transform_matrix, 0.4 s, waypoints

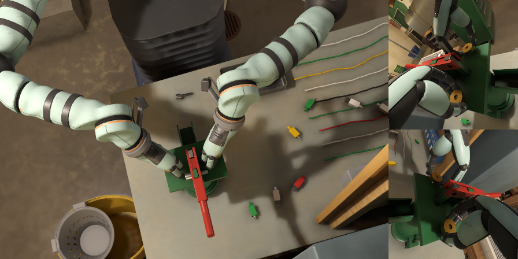R 571 -104 221, -1 0 -100, 77 64 -1, 22, tips 11 22 104, 20 57 105, 5 57 105. L 571 8 220, 0 1 -100, -73 68 1, 23, tips 13 -22 104, 20 -57 105, 5 -57 105. Base. Camera 879 -22 1303, -33 0 -94, 26 96 -9
right matrix: -0.640 0.768 -0.012 0.571 0.768 0.640 -0.005 -0.104 0.004 -0.013 -1.000 0.221; gripper: 0.022; thumb: 0.011 0.022 0.104; index: 0.020 0.057 0.105; middle: 0.005 0.057 0.105
left matrix: -0.682 -0.732 -0.003 0.571 -0.732 0.682 0.012 0.008 -0.007 0.010 -1.000 0.220; gripper: 0.023; thumb: 0.013 -0.022 0.104; index: 0.020 -0.057 0.105; middle: 0.005 -0.057 0.105
base: 0.000 0.000 0.000

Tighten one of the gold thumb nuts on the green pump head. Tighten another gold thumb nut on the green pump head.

right matrix: 0.196 0.981 -0.010 0.572 0.981 -0.196 0.000 -0.104 -0.002 -0.009 -1.000 0.221; gripper: 0.006; thumb: 0.013 0.027 0.103; index: 0.020 0.055 0.105; middle: 0.005 0.055 0.105
left matrix: -0.997 0.072 -0.003 0.572 0.072 0.997 0.003 0.007 0.003 0.003 -1.000 0.220; gripper: 0.007; thumb: 0.012 -0.029 0.102; index: 0.020 -0.054 0.104; middle: 0.005 -0.054 0.103
